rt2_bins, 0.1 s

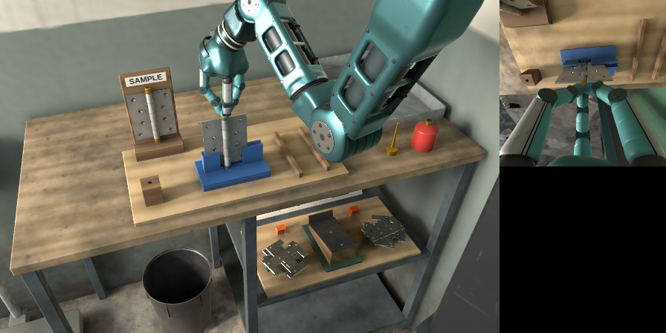R 497 37 191, 5 3 -100, -78 -63 -6, 0, tips 0 -6 152, 7 4 153, -7 4 153. Base. Camera -194 428 698, 64 -42 -64, -56 -83 -2

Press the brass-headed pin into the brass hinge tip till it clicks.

0 128 128 132 128 128 128 252 128 129 127 127 128 127 129 127 127 128 128 128
